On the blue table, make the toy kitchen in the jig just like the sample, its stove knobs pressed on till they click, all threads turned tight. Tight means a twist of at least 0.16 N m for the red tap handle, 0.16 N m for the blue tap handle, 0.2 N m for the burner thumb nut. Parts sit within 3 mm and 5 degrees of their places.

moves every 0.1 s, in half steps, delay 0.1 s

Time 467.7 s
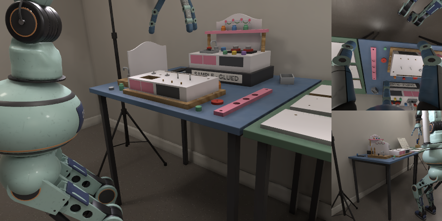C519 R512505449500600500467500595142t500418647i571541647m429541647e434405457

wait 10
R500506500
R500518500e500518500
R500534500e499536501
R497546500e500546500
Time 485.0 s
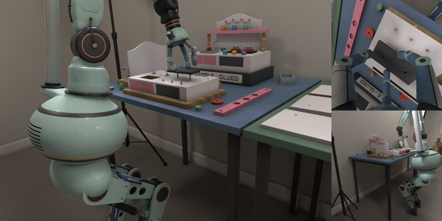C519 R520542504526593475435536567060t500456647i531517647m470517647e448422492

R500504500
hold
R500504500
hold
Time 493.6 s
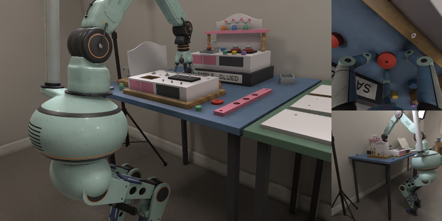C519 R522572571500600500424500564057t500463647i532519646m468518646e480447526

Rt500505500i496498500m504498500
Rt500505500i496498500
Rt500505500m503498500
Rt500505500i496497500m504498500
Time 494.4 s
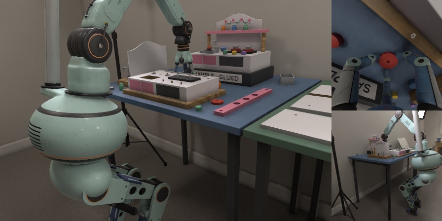C519 R522572571500600500424500564043t500474647i528516647m474515646e480447526

Rt500509497i488493496m512493496
R501498499t500508497
R500480492m510494496
R499456482500498500500i489494496
R499432460
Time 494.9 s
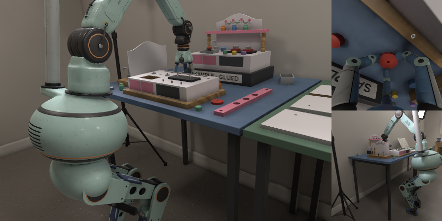C519 R522570570500600500423500564040t500475646i527516646m476514646e480446525

R497418438499498501500
R497412419500496500500
R496414406500496500500
R493424398497496500500
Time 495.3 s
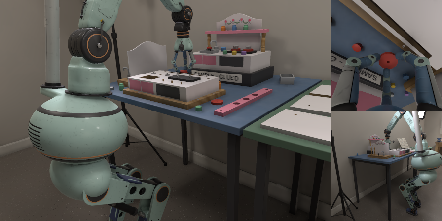C519 R522554558500600501422500563040t500475646i527516646m475514646e471435513

R491436392497496500500
R483456386499494501500
R473476384
R468496397497496500500
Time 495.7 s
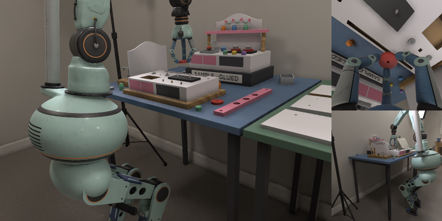C519 R519540535500600501420499560040t500475646i527516646m475514646e458425498

R467512414497496500500
R476518438
R485520462497498503500
R494518484
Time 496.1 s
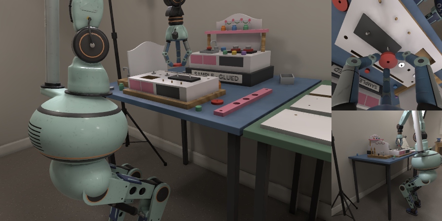C519 R512541516500600501419500558040t500475646i527516646m475514646e449423493

R497514494
R499510499499500499500
R500508500
hold
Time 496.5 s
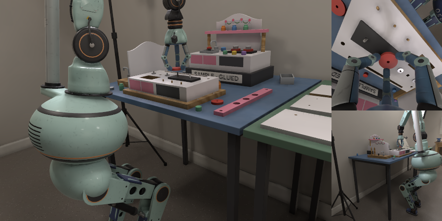C519 R511544513500600500418500558040t500475646i527516646m475514646e450423493

R500502500i489495496m511495496
R500502500
hold
hold
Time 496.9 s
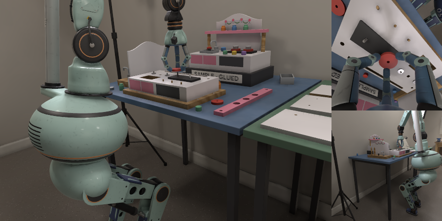C519 R512545513500600500418500558040t500475646i527516646m475514646e451423493

hold
R503502500
R506504497504500499500
R507502496506500497500
hold
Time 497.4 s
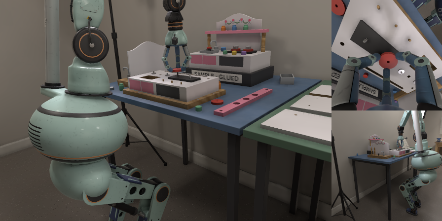C519 R512545513500600501418500557040t500475646i527516646m475514646e451423493

R500502500
hold
R500504500
R500504500
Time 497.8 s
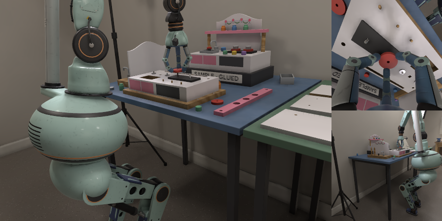C519 R513546513501600503418500558040t500475646i527516646m475514646e451423493

R500504500
R500504500
R500506500i489495497m512496496
R500508500
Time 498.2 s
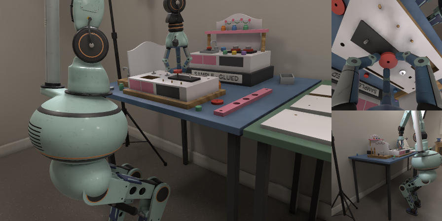C519 R513547513501600503418500558040t500475646i527516646m475514646e452423494

R500510500
R500512500
R500512500
R500512500
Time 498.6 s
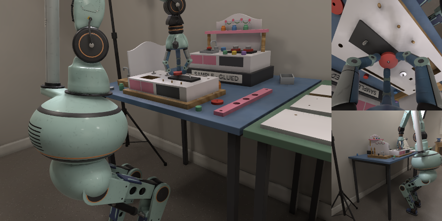C519 R513549513501600502418500558040t500475646i527516646m476514646e454424494

R500510500
R500506500
hold
R500500500
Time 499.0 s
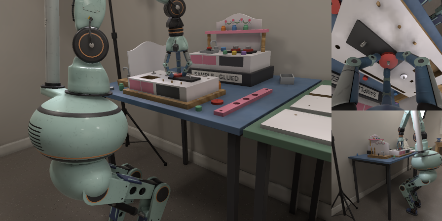C519 R513551513501600502418500558040t500475646i527516646m476514646e455424495

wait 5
Rt500504499i494497498m506497498
Rt500501500i499500500m501500500
Rt500498500i502501500m498501500
Rt500496500i503502500m497502500
Rt500489500i507504500m493504500
